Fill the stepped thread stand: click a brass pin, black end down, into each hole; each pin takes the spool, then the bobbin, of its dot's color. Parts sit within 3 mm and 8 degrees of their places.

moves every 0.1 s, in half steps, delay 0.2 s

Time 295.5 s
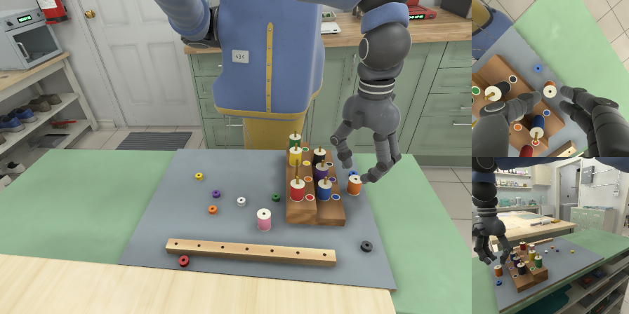C537 R562605365501600498560497420032t500472676i515527678m485527678e461490402

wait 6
R500498502
hold
R500498502
hold
hold
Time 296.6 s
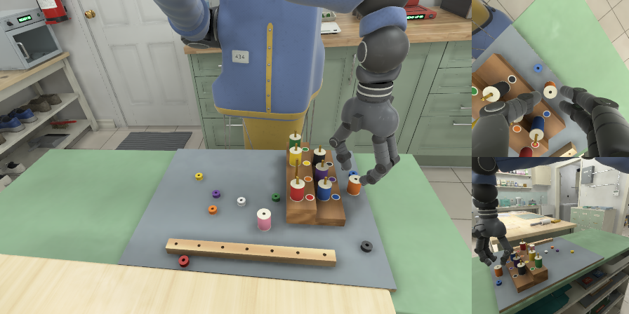C537 R562606365501600498560497420032t500472676i515527678m485527678e461491402

R501512504500502498500
R501526504
R500530502
R502524502
R502518502
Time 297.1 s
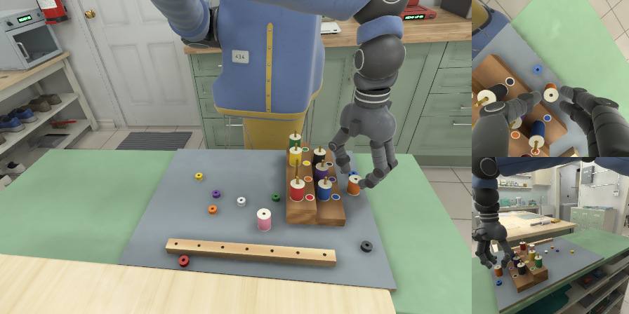C537 R562611365502600498559497420032t500472676i515527678m485527678e460494401

R502512502
hold
R500500502
hold
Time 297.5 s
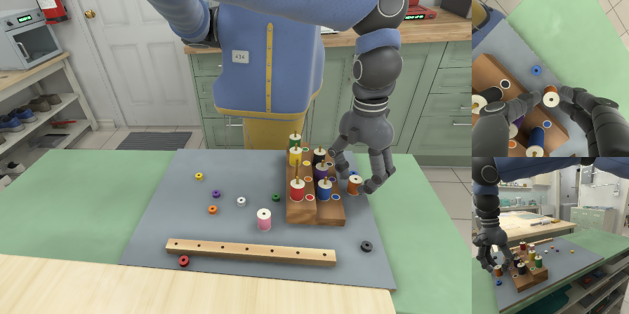C537 R562614366502600498559497420032t500472676i515527678m485527678e461496400

hold
Rt500504500i500497500m500497500
Ri500496500m500496500
Rt500504500i500496500m500496500
Rt500504500i500496500m500496500
Rt500504500i500496500m500496500
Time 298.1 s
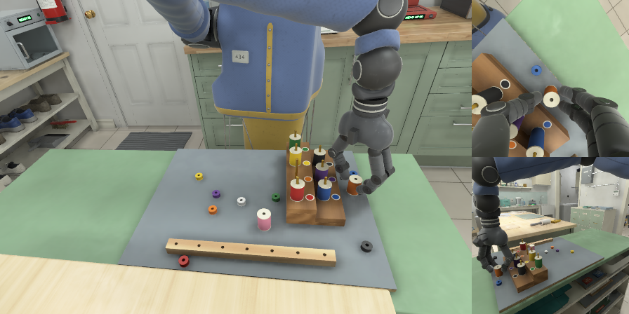C537 R562614366502600498559497420027t500475676i515524678m485524678e460496400

Rt500504500i500496500m500496500
Rt500499500i500496500m500496500
Rt500503499i500498499m500498499
Rt500510496i500493497m500494497
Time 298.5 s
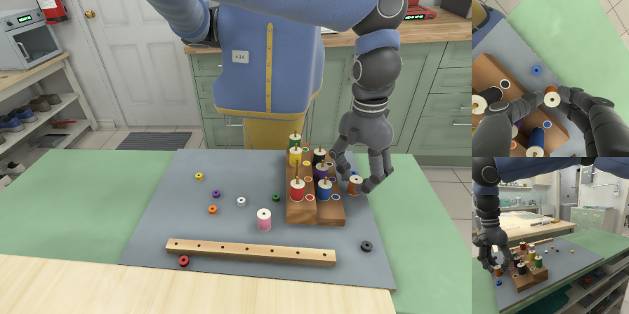C537 R562614366502600498559497420021t500478677i515521678m485521678e460496400

Rt500518493i500490496m500490496
Rt500517493i500488496m500489496
R502496502
R502492502
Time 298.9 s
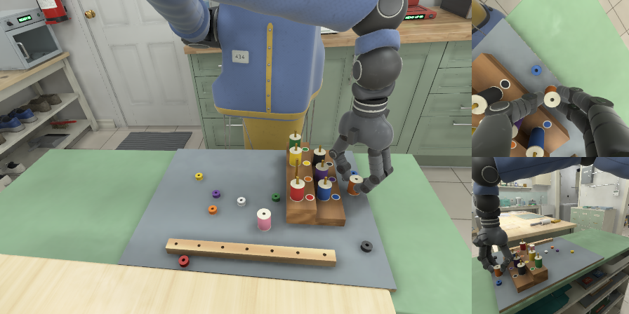C537 R562614366502600498559497420017t500480676i515520677m485519677e460496400

R500484502i500487495
R498476502500498500500
R490466500500490500500e491474513
R478454500500482500500
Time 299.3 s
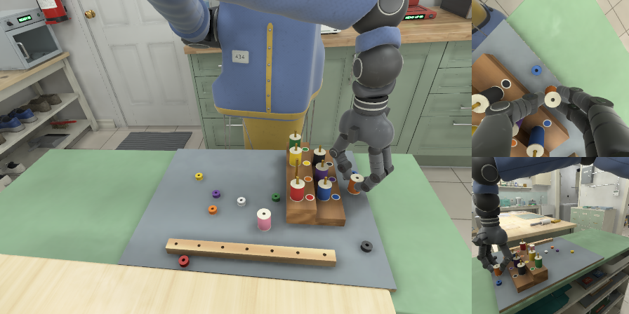C537 R562612366502600498560497420016t500481675i515520677m485519677e460495400

R457442500500474500500
R439438498500468500500
R429438498500466500500
R427438498500466502500e442450537
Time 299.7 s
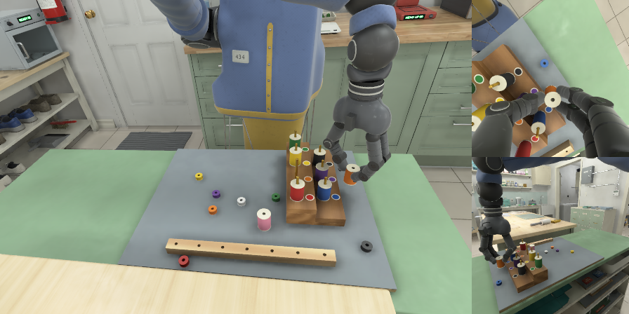C537 R555601365503600498572496430016t500481675i515520677m485519677e451485406

R427438498500466502500e445450542
R431440498502466500500e445456540
R433446497502466500500
R440450496502466502500
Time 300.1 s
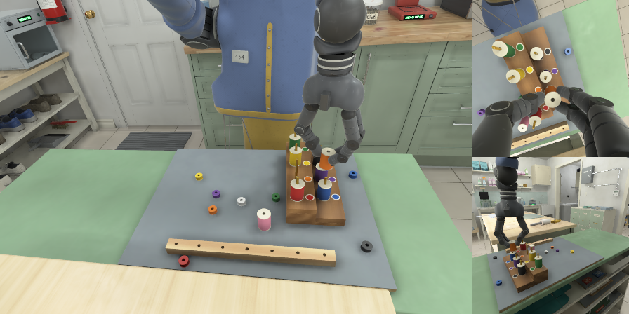C537 R538588365503600498587496452016t500481675i515520677m485519677e438474415

R460460498502472502500
R476468499500478502500
R490492500500488502500
R500510502
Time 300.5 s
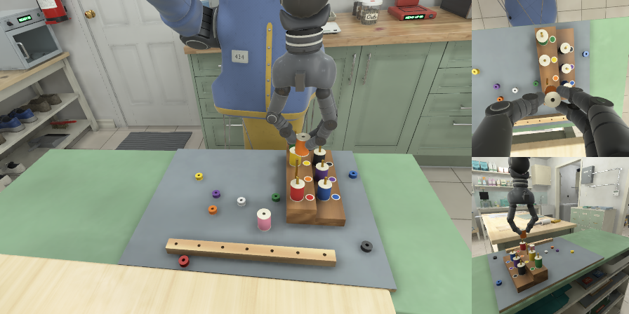C537 R527578364504600499596496474016t500481675i515520677m485519677e431468422

R502512500
R502504500
hold
hold
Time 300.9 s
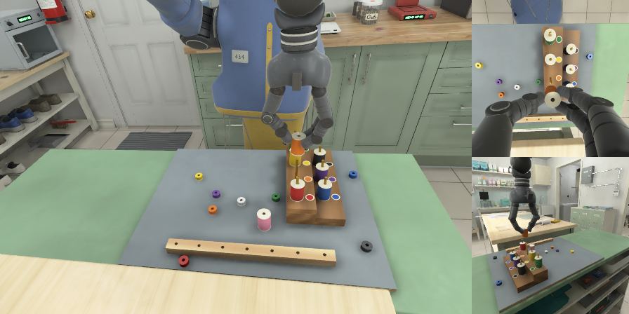C537 R525579364503600499597497477016t500481675i515520677m485519677e431469421

hold
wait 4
R504500501
R506500501
hold
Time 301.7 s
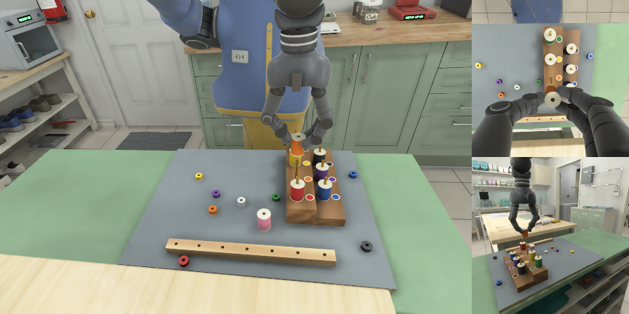C537 R525579364503600499597497477016t500481675i515520677m485519677e431469421

hold
hold
R502504509
R503512517
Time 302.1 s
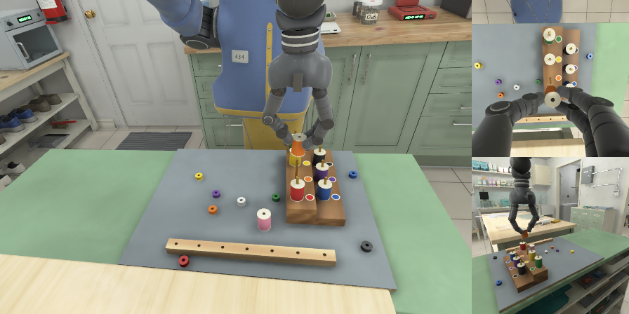C537 R526580364503600499597497477016t500481675i515520677m485519677e431469421

R505518515
R504522511500498498500e495512493
R503520507
R502514502500500500500
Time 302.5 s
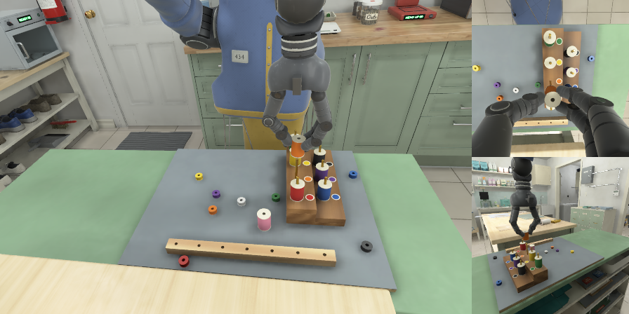C537 R526584367503600499597496477016t500481675i515520677m485519677e430471420

R504510501
R504508501
R502504502
hold
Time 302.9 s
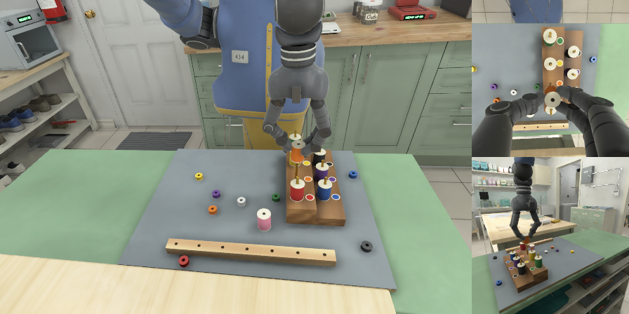C537 R526587367504600499597496477016t500481675i515520677m485519677e430472419

hold
hold
R504510501
R504524501
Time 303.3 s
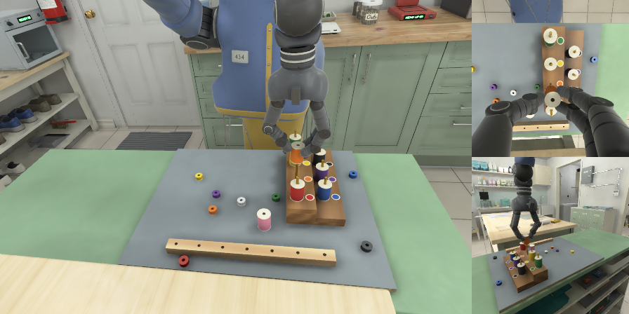C537 R526587367504600499597496477016t500481675i515520677m485519677e429472419

R502540502
R502548502
R502544500e500526482
R502536500e501520486
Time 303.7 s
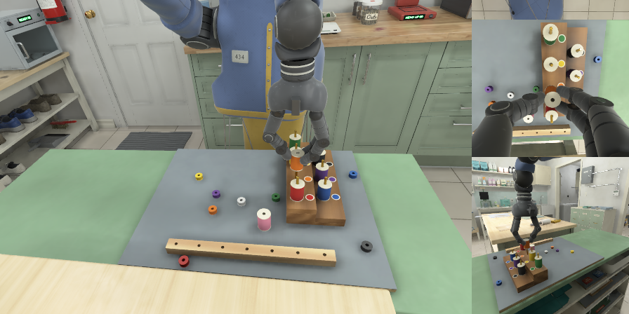C537 R526595367504600500597496477016t500481675i515520677m485519677e429477415

R502524502e500516490
R502512502
R502502500
R502500500
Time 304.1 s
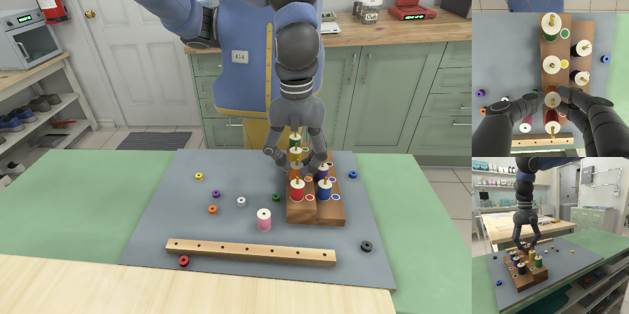C537 R526601367504600500597496477016t500481675i515520677m485519677e429480413

hold
hold
R502496500t500511496i500490496m500492498
R502494500t500504499i500496499m500497499
Rt500499500i500501500m500501500
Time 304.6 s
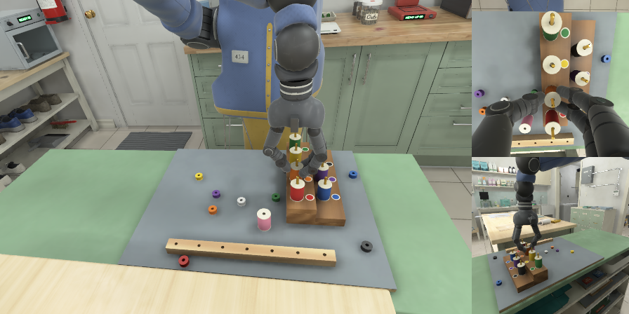C537 R526601367504600500597496477017t500480675i515520677m485519677e429480413

R504494503t500498500i500502500m500502500
R504488503t500497500i500503500m500503500
R502478500t500496500i500504500m500504500
R502464500m500504500
